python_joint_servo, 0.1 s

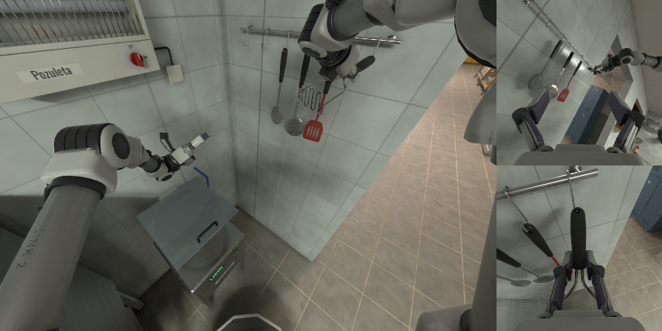R joints 159 -9 86 -57 -54 -85, 651 -337 1486, 48 -73 -49, -86 -51 -7, 21. L joints 110 5 78 -64 109 -116, 683 112 1281, 25 -81 52, -89 1 45, 96. Torso joints 810. Camera 140 -6 1628, 73 -6 -68, -8 -100 0
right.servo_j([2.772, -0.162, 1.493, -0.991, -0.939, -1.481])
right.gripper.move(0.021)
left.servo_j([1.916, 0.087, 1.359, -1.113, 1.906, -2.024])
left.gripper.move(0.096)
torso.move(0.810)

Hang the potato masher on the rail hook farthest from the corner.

right.servo_j([2.771, -0.173, 1.529, -1.056, -0.918, -1.401])
right.gripper.move(0.000)
